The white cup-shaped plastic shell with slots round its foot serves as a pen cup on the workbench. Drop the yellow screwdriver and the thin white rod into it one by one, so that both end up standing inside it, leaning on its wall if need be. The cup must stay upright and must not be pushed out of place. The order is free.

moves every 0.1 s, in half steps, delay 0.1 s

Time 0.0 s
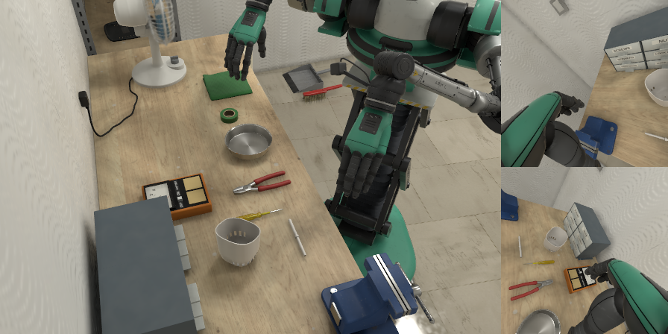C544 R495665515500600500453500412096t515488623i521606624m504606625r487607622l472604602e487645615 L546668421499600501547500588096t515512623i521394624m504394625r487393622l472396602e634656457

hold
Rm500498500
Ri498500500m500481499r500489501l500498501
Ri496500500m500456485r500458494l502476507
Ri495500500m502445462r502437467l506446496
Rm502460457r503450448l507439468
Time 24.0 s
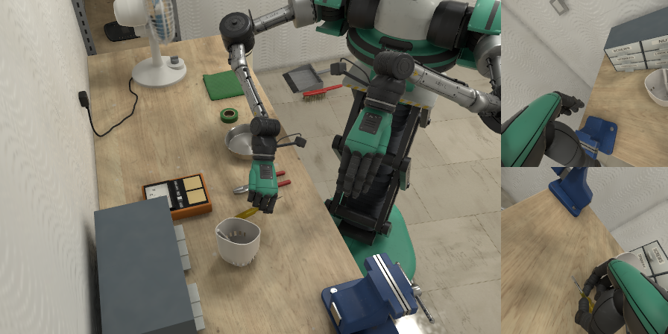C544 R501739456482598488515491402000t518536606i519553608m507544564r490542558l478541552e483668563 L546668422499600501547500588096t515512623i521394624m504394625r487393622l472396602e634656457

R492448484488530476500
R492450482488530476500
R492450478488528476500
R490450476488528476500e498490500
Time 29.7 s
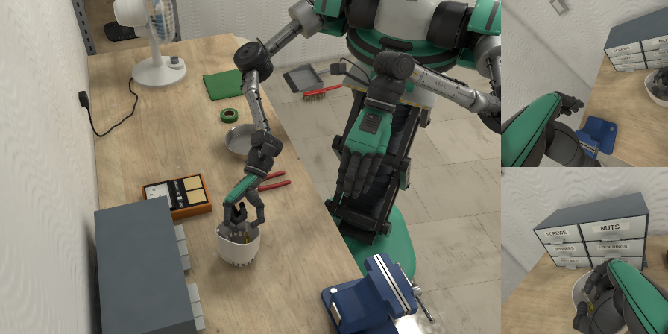C544 R492720422527562427405507471010t517528607i518563608m507543568r490541559l478540554e495684549 L546668421499600501547500588096t515512623i521394624m504394625r487393622l472396602e634656457

R500498500m499500505r501498503l501498503
R502486502r501498504l501499503
R502468506m500500502
R506442516r500500502l501500502
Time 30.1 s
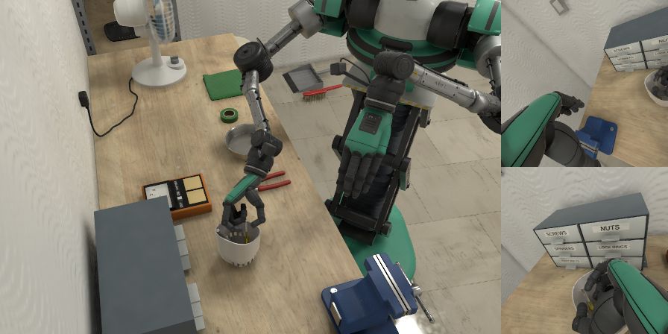C544 R492718422527562427405506471010t518529607i518565608m506543574r491539563l479538557e494683550 L546668421499600501547500588096t515512623i521394624m504394625r487393622l472396602e634656457

R509422528e476472524
R513418542r500501501l500501501e469468535
R517426556r500501501l500501501e469472545
R523438568e471478555
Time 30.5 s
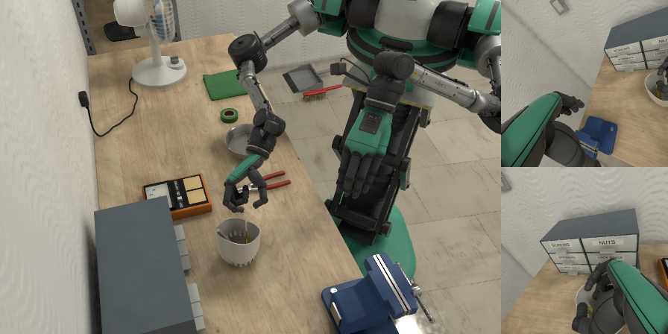C544 R493705427526562426404506471010t518529607i518565608m506543574r491539565l479538559e490679554 L546668421499600501547500588096t515512623i521394624m504394625r487393622l472396602e634656457

R525448575e475482558
R523464568e479484554
R519478554
R511488530
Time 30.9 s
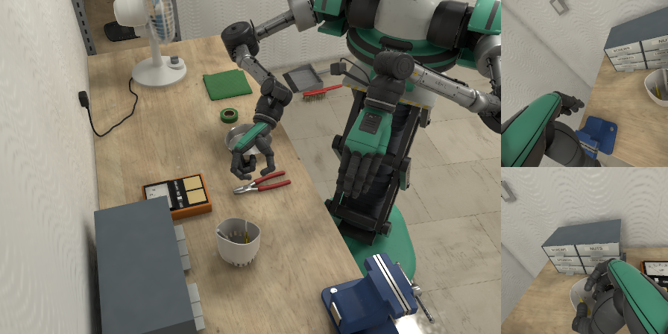C544 R498693443526562426404506471010t518529607i518565608m506543574r491540566l479539560e484674567 L546668422499600501547500588096t515512623i521394624m504394625r487393622l472396602e634656457

hold
hold
hold
hold
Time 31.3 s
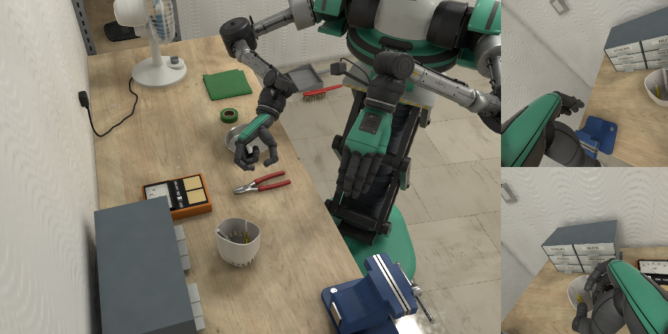C544 R499693446527562427405506471010t518529607i518565608m506543574r491540566l479539560e484674568 L546668421499600501547500588096t515512623i521394624m504394625r487393622l472396602e634656457

hold
R500498502
R498500502
hold
hold
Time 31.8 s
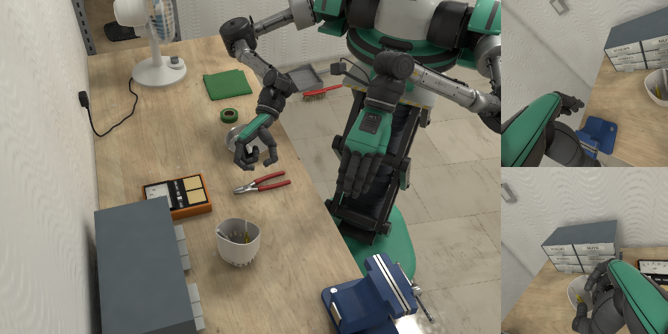C544 R499693446527562427405506471010t518529607i518565608m506543574r491540566l479539560e483674568 L546668421499600501547500588096t515512623i521394624m504394625r487393622l472396602e634656457

hold
hold
hold
hold
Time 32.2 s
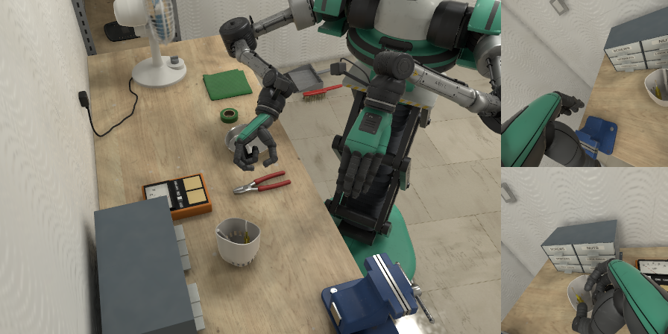C544 R499693446527562427405506471010t518529607i518565608m506543574r491540566l479539560e483674568 L546668421499600501547500588096t515512623i521394624m504394625r487393622l472396602e634656457

hold
hold
hold
hold
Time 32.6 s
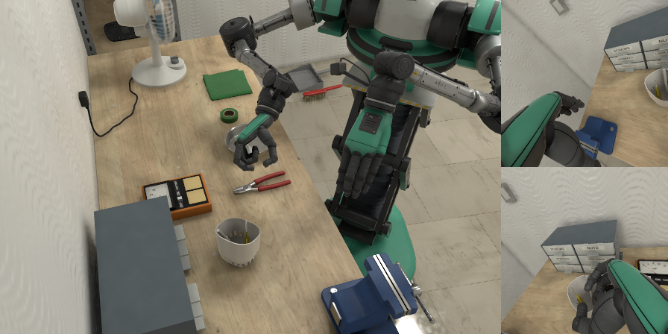C544 R499693446527562427405506471010t518529607i518565608m506543574r491540566l479539560e483674568 L546668421499600501547500588096t515512623i521394624m504394625r487393622l472396602e634656457

done
